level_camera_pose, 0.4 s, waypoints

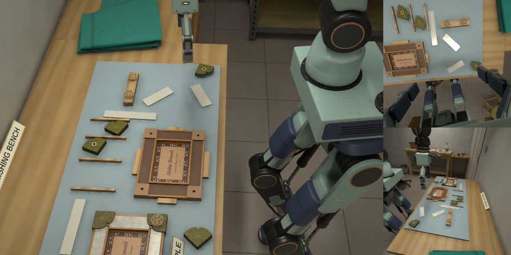R -25 796 1022, 0 100 0, -10 0 100, 138. Base. Camera 1037, -1 74 67, 100 1 0
R494699506500600500490500600138 B500500500

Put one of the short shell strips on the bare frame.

R491706507500600500481500598098
